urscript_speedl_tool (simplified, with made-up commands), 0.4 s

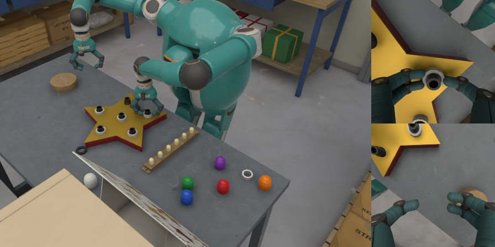R -411 805 1276, 0 100 -1, -99 0 -11, 48, tips 0 -33 129, 12 32 131, -12 32 131. L -146 912 1096, 1 100 0, 98 -1 -20, 31, tips 0 26 129, 12 -22 131, -12 -23 131. Base. Camera 948, 1 66 75, 100 -1 0

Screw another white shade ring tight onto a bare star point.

right: speedl(in_tool([0.000, 0.000, 0.000, 0.00, 0.00, 0.00]), a=5)
right: rq_move(157)
right: set_thumb([0.000, 0.000, 0.000])
right: set_index([0.000, 0.000, 0.000])
right: set_middle([0.000, 0.000, 0.000])
left: speedl(in_tool([0.000, -0.001, 0.002, 0.00, -0.02, 1.12]), a=5)
left: rq_move(179)
left: set_thumb([0.000, 0.030, 0.008])
left: set_index([0.000, -0.027, 0.006])
left: set_middle([0.000, -0.029, 0.008])
set_base([0.000, 0.000, 0.000])
